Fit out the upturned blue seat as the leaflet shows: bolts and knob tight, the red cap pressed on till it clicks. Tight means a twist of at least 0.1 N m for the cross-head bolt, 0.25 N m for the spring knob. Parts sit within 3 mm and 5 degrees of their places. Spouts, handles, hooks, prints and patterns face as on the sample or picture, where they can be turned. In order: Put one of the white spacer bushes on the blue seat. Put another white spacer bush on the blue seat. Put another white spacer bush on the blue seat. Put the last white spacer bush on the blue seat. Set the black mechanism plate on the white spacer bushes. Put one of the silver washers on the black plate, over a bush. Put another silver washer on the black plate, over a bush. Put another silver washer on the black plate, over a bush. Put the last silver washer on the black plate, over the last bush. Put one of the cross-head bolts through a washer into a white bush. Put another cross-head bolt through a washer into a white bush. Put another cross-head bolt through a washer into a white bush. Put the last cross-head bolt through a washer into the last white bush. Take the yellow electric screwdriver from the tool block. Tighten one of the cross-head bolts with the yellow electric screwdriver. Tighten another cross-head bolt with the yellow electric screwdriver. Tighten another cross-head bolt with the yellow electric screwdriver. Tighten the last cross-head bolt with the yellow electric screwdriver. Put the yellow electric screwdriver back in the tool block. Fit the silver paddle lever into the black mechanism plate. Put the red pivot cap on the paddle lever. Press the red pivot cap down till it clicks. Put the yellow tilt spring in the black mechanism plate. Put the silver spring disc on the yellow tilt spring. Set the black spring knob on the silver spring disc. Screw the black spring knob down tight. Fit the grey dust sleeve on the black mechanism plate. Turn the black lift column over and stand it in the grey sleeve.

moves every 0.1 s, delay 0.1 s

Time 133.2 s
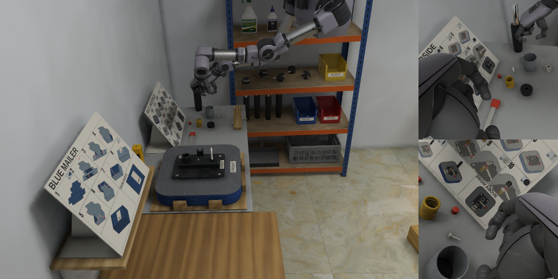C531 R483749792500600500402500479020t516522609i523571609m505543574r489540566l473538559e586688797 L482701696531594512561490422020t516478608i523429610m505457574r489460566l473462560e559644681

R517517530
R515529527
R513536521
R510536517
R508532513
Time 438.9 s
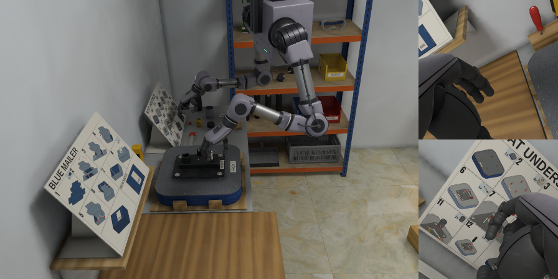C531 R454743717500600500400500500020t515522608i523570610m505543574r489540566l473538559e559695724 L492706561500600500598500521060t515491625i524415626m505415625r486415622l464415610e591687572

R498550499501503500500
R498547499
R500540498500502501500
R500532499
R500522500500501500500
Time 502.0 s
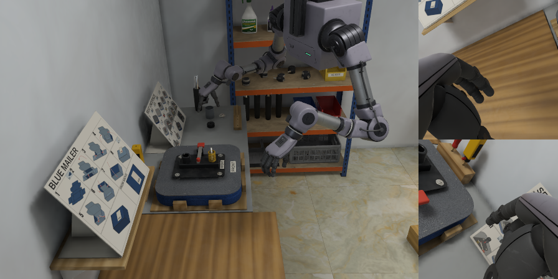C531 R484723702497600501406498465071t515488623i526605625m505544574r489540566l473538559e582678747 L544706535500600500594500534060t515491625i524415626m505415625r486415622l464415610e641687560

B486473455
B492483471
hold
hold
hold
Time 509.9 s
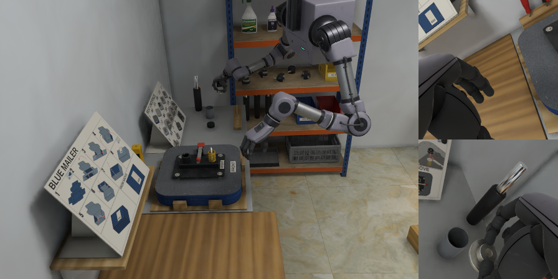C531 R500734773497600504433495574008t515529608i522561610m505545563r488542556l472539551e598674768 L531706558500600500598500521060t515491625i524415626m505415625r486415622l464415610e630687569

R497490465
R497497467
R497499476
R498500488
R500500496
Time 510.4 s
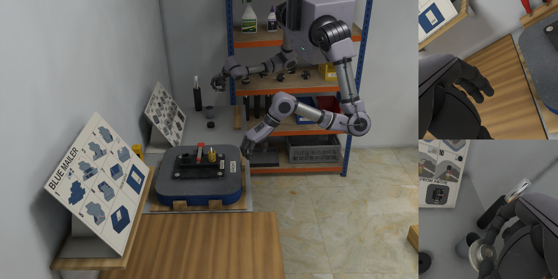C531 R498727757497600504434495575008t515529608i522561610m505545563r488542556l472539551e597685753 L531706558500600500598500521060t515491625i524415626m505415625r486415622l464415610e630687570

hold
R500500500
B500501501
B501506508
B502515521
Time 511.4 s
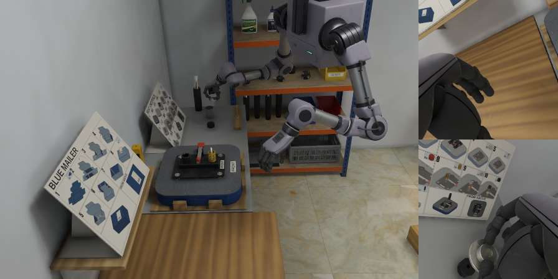C531 R489727730496600503425495566008t515529608i522561610m505545563r488542556l472539551e586686733 L545706538500600500595500532060t515491625i524415626m505415625r486415622l464415610e645687559

B504554574
B503553573
B503548566
B503542558
B503534547
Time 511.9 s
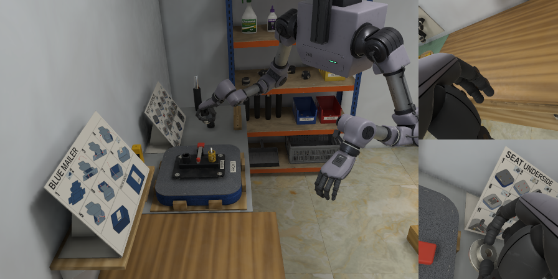C531 R480727666496600502410495544008t515529608i522561610m505545563r488542556l472539551e573686696 L586706496500600500583500556060t515491625i524415626m505415625r486415622l464415610e677687544

B502525535
B501514520
hold
hold
hold
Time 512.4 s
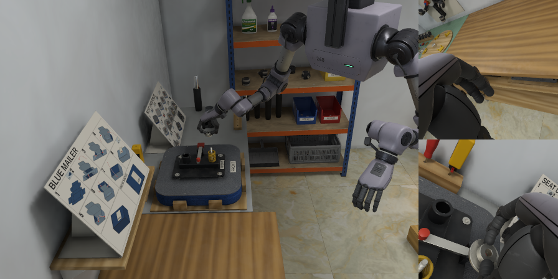C531 R483727635496600502405495531008t515529608i522561610m505545563r488542556l472539551e571686681 L610706481500600500574500567060t515491625i524415626m505415625r486415622l464415610e691687541

hold
Rt504520490i499481489r500501499l500501500
hold
hold
hold
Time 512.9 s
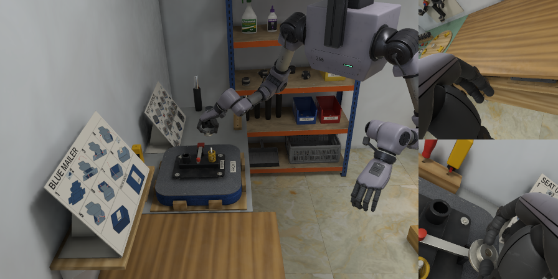C531 R483727636496600502405495531008t516530608i522561610m505545563r488543556l472540551e571686681 L610706482500600500574500567060t515491625i524415626m505415625r486415622l464415610e690687541

R504500491
R508500482
R511502476
R510504478
R506508487
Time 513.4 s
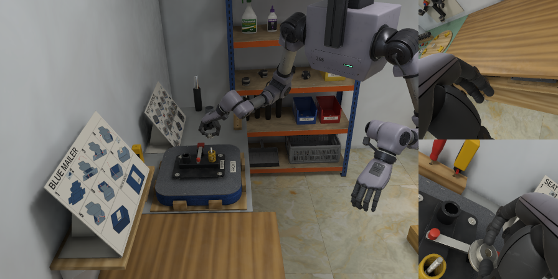C531 R485727630495600502405495531008t516529608i522561610m505545563r488543555l472540551e575691672 L610706481500600500574500567060t515491625i524415626m505415625r486415622l464415610e690687541

R503510495
hold
R500502501
hold
hold
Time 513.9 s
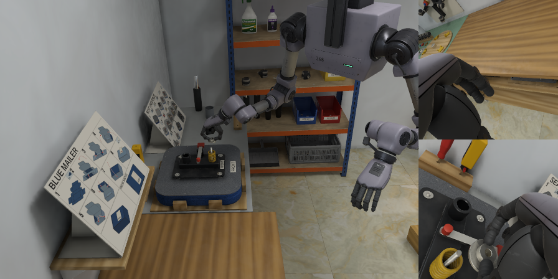C531 R487731626495600502405495531008t516529608i522561610m505545563r488543555l472540551e578693667 L610706481500600500574500567060t515491625i524415626m505415625r486415622l464415610e690687541

R500500500
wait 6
R500500501
hold
hold
hold
R499501497
R498502493
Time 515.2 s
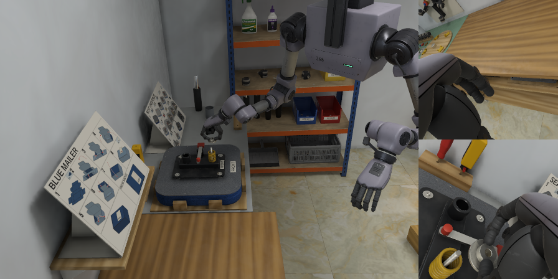C531 R487731626495600502405495531008t516529608i522561610m505545563r488543555l472540551e578693667 L610706481500600500574500567060t515491625i524415626m505415625r486415622l464415610e690687541

R497503490
R497504489
R497506490
R498506491
R498505494
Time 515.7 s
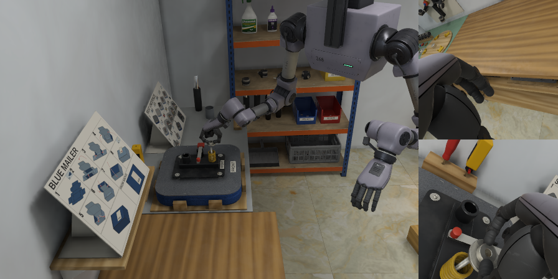C531 R486732622496600502405495531008t516529608i522561610m505545563r488543555l472540551e578694661 L610706481500600500574500567060t515491625i524415626m505415625r486415622l464415610e690687541

R500505498
R500503500
hold
hold
hold
R500501500
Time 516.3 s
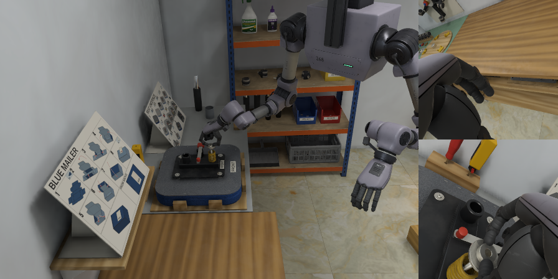C531 R485735620496600502405495531008t516529608i522561610m505545563r488543555l472540551e578695659 L610706481500600500574500567060t515491625i524415626m505415625r486415622l464415610e690687541

R500502500
R500503500
R500503501
R500503501
R500503500
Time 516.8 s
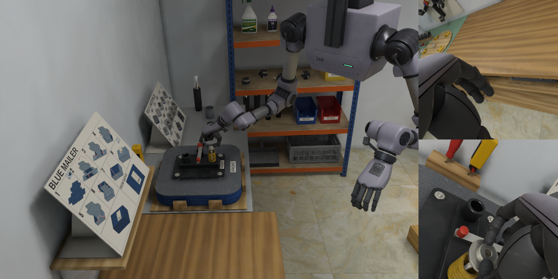C531 R485736620495600502405495531008t516529608i522561610m505545563r488543555l472540551e578695659 L610706481500600500574500567060t515491625i524415626m505415625r486415622l464415610e690687541

R500503500
R500504500
R500505500
R500506500
R500506500
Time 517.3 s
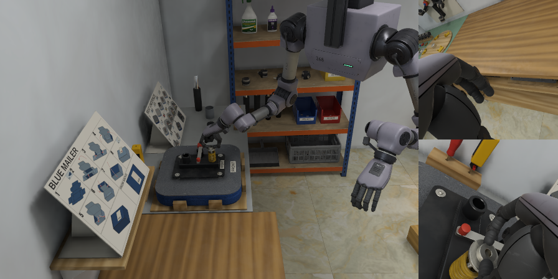C531 R485738620496600502405495531008t516529608i522561610m505545563r488543555l472540551e578695659 L610706481500600500574500567060t515491625i524415626m505415625r486415622l464415610e690687541

R500505500
R500505500
R500505500
R500505500
R500505500
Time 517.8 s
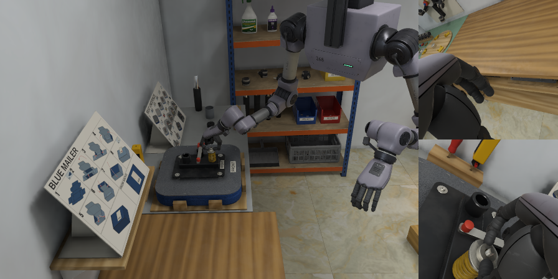C531 R485741621496600502405495531008t516529608i522561610m505545563r488543555l472540551e579695658 L610706481500600500574500567060t515491625i524415626m505415625r486415622l464415610e690687541

hold
hold
hold
R500500500t501510496i499490495
Rt500500499i500499500
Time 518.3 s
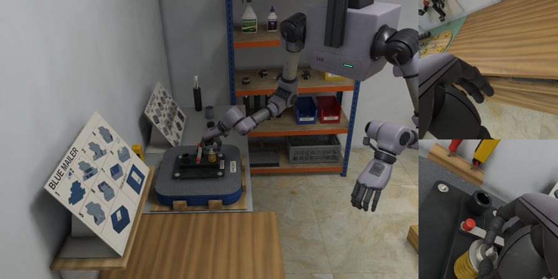C531 R485742620495600502405495531008t516529608i522561610m505545563r488543555l472540551e579695658 L610706481500600500574500567060t515491625i524415626m505415625r486415622l464415610e690687541

Rt500499500i500501500
hold
Rt500499500i500501500
Ri500501500
Rt500495500i500505500m500500501r500500501
Rt501493500i501508499m500499505r500498505l500499504
Rt500495500i500506499m500500506r500499505l501497505
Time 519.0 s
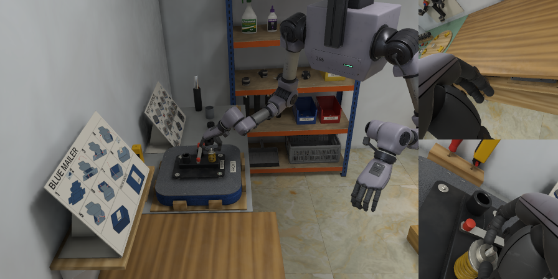C531 R485742620495600502405495531013t515526608i522564611m505545563r488543555l472540551e579695658 L610706481500600500574500567060t515491625i524415626m505415625r486415622l464415610e690687541

Rt500499500m500500506r500499505l501498506
Rt500502500m500500506r500499505l500499504
Rm500499505r500499505l500500503
R500497500r500499504l500500502
R500492500
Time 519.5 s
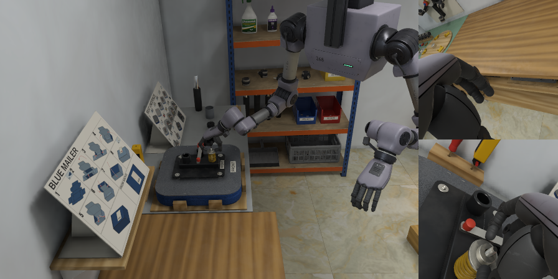C531 R485742620495600502405495531019t516523608i523570610m505544573r489541564l473538558e579695658 L610706481500600500574500567060t515491625i524415626m505415625r486415622l464415610e690687541

R500485500l500500501
R499477500500499500500
R496471501500496500500
R492465503500492499500
R488470505500488498500
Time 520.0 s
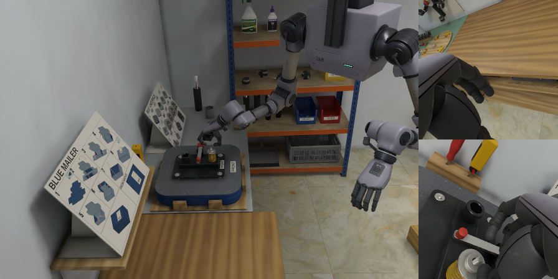C531 R484733621495600501404495529018t516523608i523570610m505543574r489540566l473538559e577694660 L610706481500600500574500567060t515491625i524415626m505415625r486415622l464415610e690687541

R486485506500487499500
R488496505500488499500
R491500504500490499500
R493499502500493499500
hold
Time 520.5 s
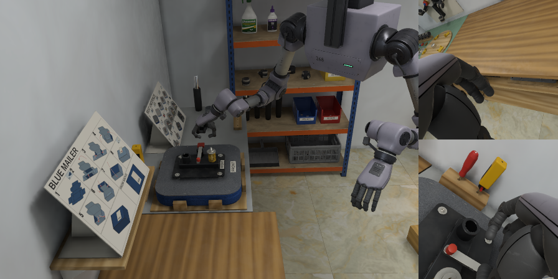C531 R479725623497600501400497508018t516523608i523570610m505543574r489540566l473538560e567689672 L610706481500600500574500567060t515491625i524415626m505415625r486415622l464415610e690687541

hold
hold
hold
hold
Rt500498504i500504506m500500505
Rt499489512i501515514m500505523
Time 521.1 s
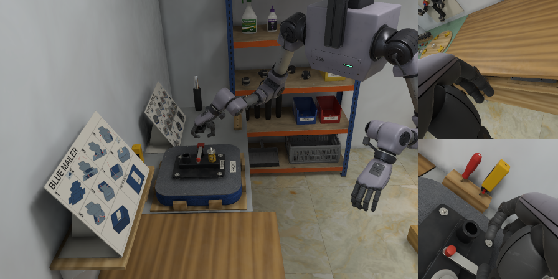C531 R478725624498600501400498505018t516523608i523570610m505543574r489540566l473538560e566689674 L610706481500600500574500567060t515491625i524415626m505415625r486415622l464415610e690687541

Rt499475515i502527515m500528544
Rt500470510i502526508m500552543
Rt501477503i502519500m500555526
Rm500538507
Rt500495499
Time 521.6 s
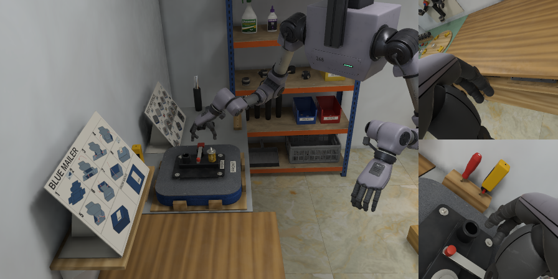C531 R478725624498600501400498505087t515493624i526601625m505589625r489540566l473538560e566689674 L610706481500600500574500567060t515491625i524415626m505415625r486415622l464415610e690687541

Rm500506500
hold
B500497496
B498490486
B496480472
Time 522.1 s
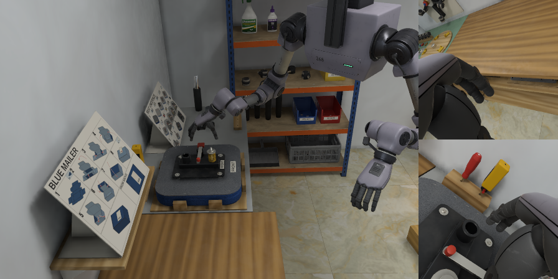C531 R478725624498600501400498506096t515488623i526605624m505607625r489540566l473538560e566689674 L609706481500600500575500567060t515491625i524415626m505415625r486415622l464415610e690687541

B495469458
B493460445
B491454436
B489449429
B489447426
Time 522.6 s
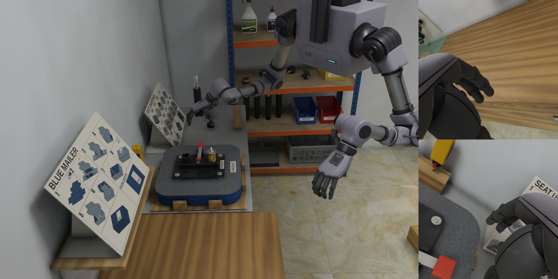C531 R474725664498600501402498522096t515488623i526605624m505607625r489540566l473538560e569689699 L580706501500600500585500553060t515491625i524415626m505415625r486415622l464415610e669687547

R500500501 B489447427
B490449430
B491455437
B492461445
B494471459
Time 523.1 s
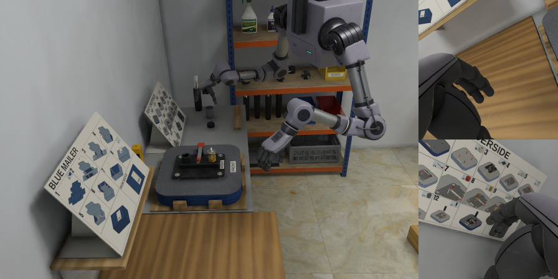C531 R480725722498600501411498545096t515488623i526605624m505607625r489540566l473538560e583688736 L544706539500600500595500531060t515491625i524415626m505415625r486415622l464415610e639688563

B496480472
B499491487
hold
hold
hold
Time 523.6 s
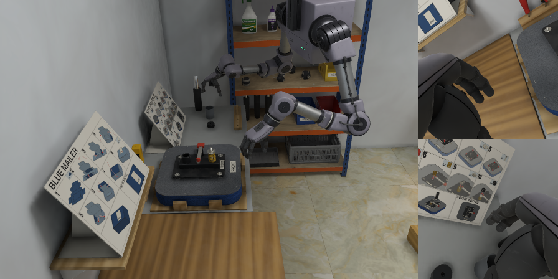C531 R488725748499600502416498555096t515488623i526605624m505607625r489540566l473538560e590689747 L531706559500600500598500521060t515491625i524415626m505415625r486415622l464415610e630687570

hold
hold
hold
hold
hold
R498504503500496500500t500508501i499492501m500497500
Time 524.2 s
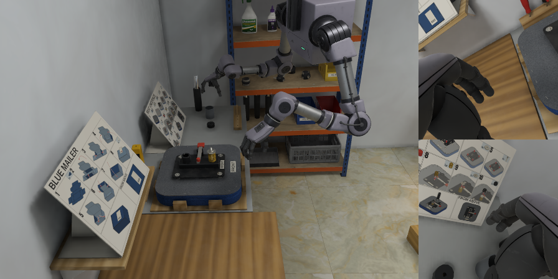C531 R488725748499600502416498555096t515488623i526605624m505607625r489540566l473538560e590689747 L531706558500600500598500521060t515491625i524415626m505415625r486415622l464415610e630687570

R496510506499493500500t500512501i499489501m500493500
R495524508499493500500t500513501i499487501m500490500
R495537506500494500500t500507500i499494500m500489500
R496546505500493500500t500506500i499494500m500489500
R496549506499493500500t500505500i500497500m500499500
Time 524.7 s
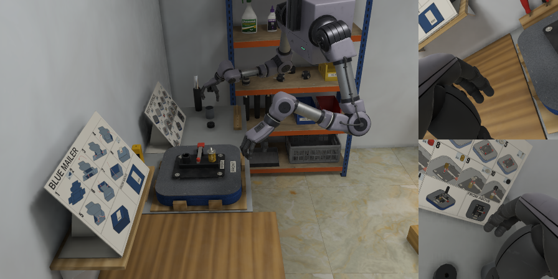C531 R486737750499600501411499545076t515502624i525591625m505595625r489540566l473538560e590688749 L531706558500600500598500521060t515491625i524415626m505415625r486415622l464415610e630687570

R496549507499493500500t500517500i499491500m500495500r500500498l500500498
R495547506500493500500t499502500i500498500m500498500r500500501l500499500
R496540504500494500500t500504500i500497500m500496500r500500501l500499500
R497533504500495500500t500493500i500502500m500498500r500500501l500500501
R498523503500497500500m500498500
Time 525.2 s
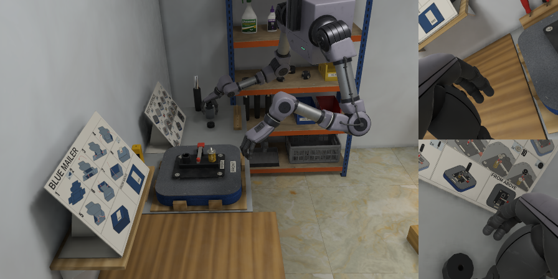C531 R484761753500600500406500533062t515511624i524585625m505589625r489540566l473537559e586690743 L531706558500600500598500521060t515491625i524415626m505415625r486415622l464415610e630687570

R498515502500498500500i500502500
R499507501
R500502500
hold
hold
hold
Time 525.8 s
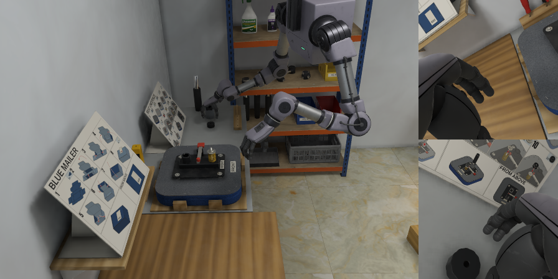C531 R483767754500600500405500531066t515506624i524587625m505588625r489540566l473537559e583691741 L531706558500600500598500521060t515491625i524415626m505415625r486415622l464415610e630687570

hold
R500500499
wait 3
R499506499t500503500i500496500m500497500
R499512498t500505500i500497500m500498500
R499518496t500516499i499492500m500493499r500500498l500500498
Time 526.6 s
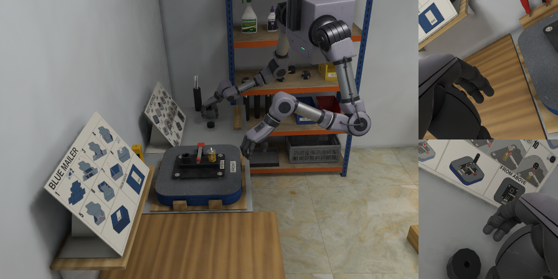C531 R483768754500600500405500531065t515507624i524587625m505587625r489540566l473537559e582691740 L531706558500600500598500521060t515491625i524415626m505415625r486415622l464415610e630687570

R499522496t500501500i500499500m500498500r500499500l500500501
R499523497r500500501l500500501
R500520498r500500501l500500501
R500513500
R500507500
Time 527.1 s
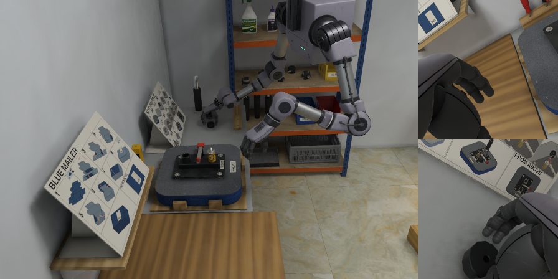C531 R482779752500600500405500531058t515511624i524583625m505583625r489540566l473537560e577692735 L531706558500600500598500521060t515491625i524415626m505415625r486415622l464415610e630687570

R500503500
hold
hold
hold
Rt500504500i500496500m500497500
Rt500506500i500495500m500495500
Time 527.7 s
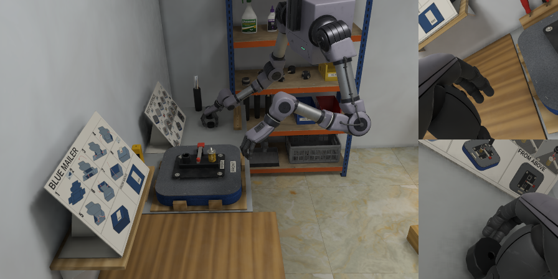C531 R482781752500600500405500531059t515510624i524583625m505583625r489540566l473537560e575692734 L531706558500600500598500521060t515491625i524415626m505415625r486415622l464415610e630687570

Ri500495500m500495500
Rt500505500i500495500m500495500
Rt500504500i500495500m500495500
Rt500504500i500495500m500495500
Rt500499500i500495500m500499500
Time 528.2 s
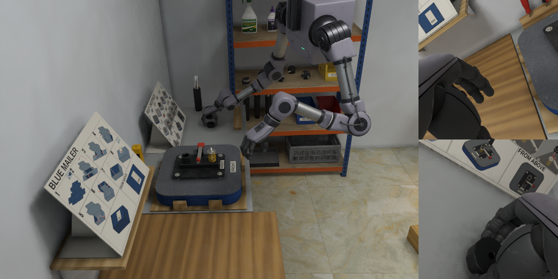C531 R482781752500600500405500531045t515516624i523576625m505577625r489540566l473537560e575692734 L531706558500600500598500521060t515491625i524415626m505415625r486415622l464415610e630687570

Ri500499500m500501500
Rt501512498i500496499m500495498r500500499l500500499
Rt502525495i499491498m500488497r500500497l500500497
Rt503533491i499486497m500484495
Ri499485497r500500497l500500497
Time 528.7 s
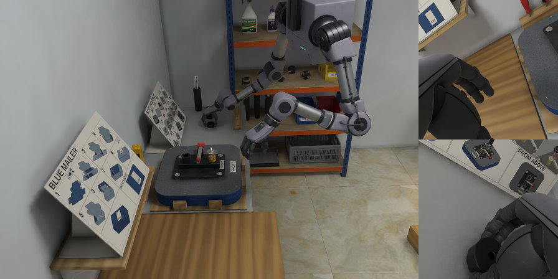C531 R483781752500600500405500531040t515519624i523573625m505575625r489540564l473538558e575692734 L531706558500600500598500521060t515491625i524415626m505415625r486415622l464415610e630687570

Rt502531491i499484496m500483495r500500497l500500498
Rl500500498
Rr500500497l500500498
Rt504531491l500501498
Rr500501497l500501498
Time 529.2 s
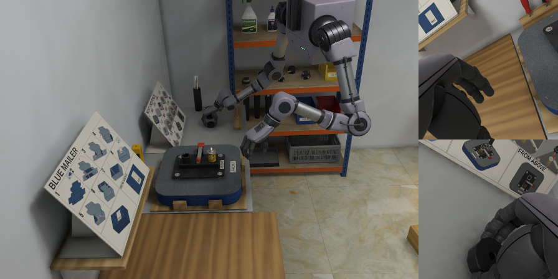C531 R482781752500600500405500531039t514519624i523572625m505574625r489540560l473538554e575692734 L531706558500600500598500521060t515491625i524415626m505415625r486415622l464415610e630687570

hold
Ri499485497r500501498l500501498
hold
R500496500r500501498
R500490500
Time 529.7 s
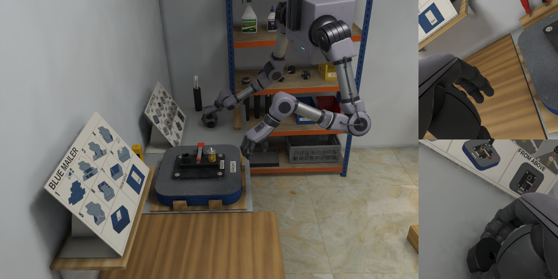C531 R482781752500600500405500531039t514519624i523572625m505574625r488541557l472539552e575692734 L531706558500600500598500521060t515491625i524415626m505415625r486415622l464415610e630687570

R500482500500499500500r500501499l500501499
R500473500500498500500
R502464499500497500500
R504456497500494500500
R505452496500492500500
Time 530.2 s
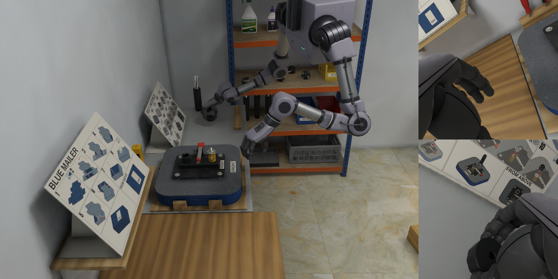C531 R483766752500600500404500528039t514519624i523572625m505574625r488542556l472540551e582692739 L531706558500600500598500521060t515491625i524415626m505415625r486415622l464415610e630687570

R505449496500491500500
R504449496500491499500
R504453496500492499500
R504466496499492500500t505531491r500501500
R505480496499492500500
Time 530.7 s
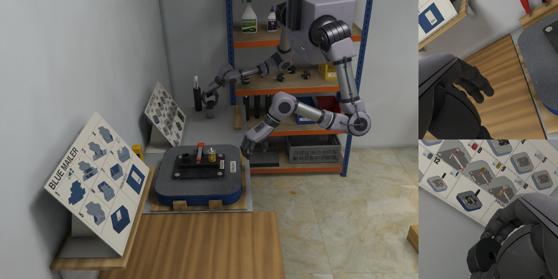C531 R486741749500600501401500512039t514519624i523572625m505574625r488542556l472540551e591685754 L531706558500600501598500521060t515491625i524415626m505415625r486415622l464415610e630687570

R504492497500494500500
R502498498500497500500
R500499499
hold
hold
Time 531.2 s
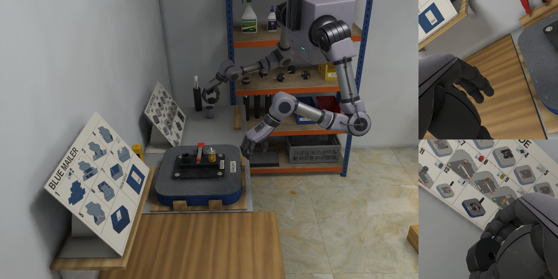C531 R487737748500600500400500505039t516519624i523572625m505574625r488543556l472540551e592682759 L531706558500600500598500521060t515491625i524415626m505415625r486415622l464415610e630687570

R500498500 L500498500
R500492500e499492500 L500492500e500492500
R500484500e499484499 L500484500e500483500
R499478500e499478501 L500478500e500478499
R500473500e499476504 L500474500e499478496
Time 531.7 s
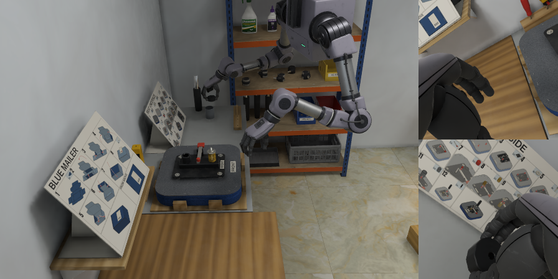C531 R487732748500600500400500505039t516519624i523572625m505574625r488543556l472540551e592678760 L531701558500600500598500521060t515491625i524415626m505415625r486415622l464415610e630684569

R500476501e499478503 L500476500e499479497
R500479500e499479500 L500479500e500479500
R500481500e500480499 L500481500e500480501
R500479500e500479500 L500479500e500479500
R500480500e500479500 L500479500e500480500
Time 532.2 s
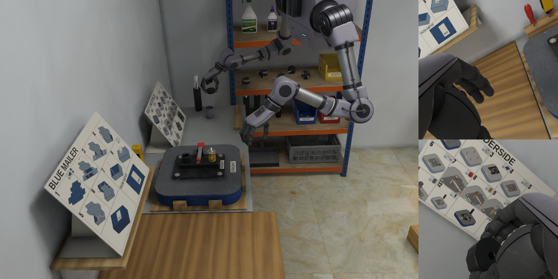C531 R487720748500600500400500505039t516519624i523572625m505574625r488543556l472540551e592667760 L531688558500600500598500521060t515491625i524415626m505415625r486415622l464415610e630672569

R500482500e500480499 L500482500e500480502
R500488500e500484496 L500488500e501483505
R500495500 Le501491504
hold
hold
